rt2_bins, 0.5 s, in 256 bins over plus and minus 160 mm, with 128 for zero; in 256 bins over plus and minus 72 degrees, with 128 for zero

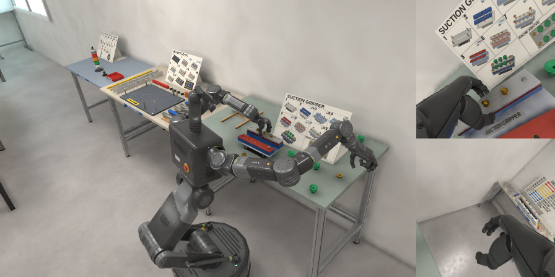R 523 -608 1072, 0 0 -100, 60 -80 0, 46, tips 15 16 124, 23 77 125, 6 78 126, -10 40 66, -22 39 60. L 498 28 943, 0 2 -100, -98 -18 -1, 39, tips 14 -18 124, 24 -73 125, 6 -73 126, -10 -43 56, -22 -42 51. Base. Camera -577 -1288 2066, 39 74 -55, 85 -52 -11

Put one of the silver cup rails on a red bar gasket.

0 128 128 128 128 128 128 132 128 128 128 128 128 128 128 128 128 128 128 128 128 128 128 127 128 123 127 128 128 190 127 128 128 128 128 128 128 128 128 128 128 128 128 128 128 128 128 128
